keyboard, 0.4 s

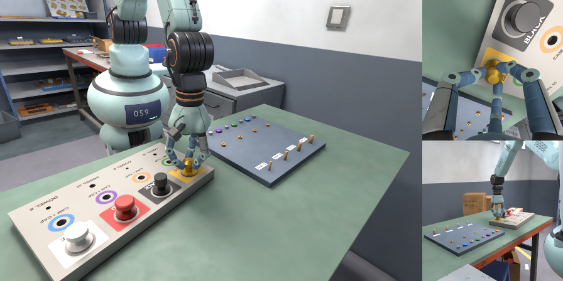R -38 320 484, 0 100 -1, -71 1 70, 25, tips 0 -19 145, 22 2 146, -9 17 144. Base. Camera 383, 2 47 88, 100 -4 0

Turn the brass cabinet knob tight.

> q3 x25 thumb 0 -24 19 index 32 10 32 middle -20 23 27
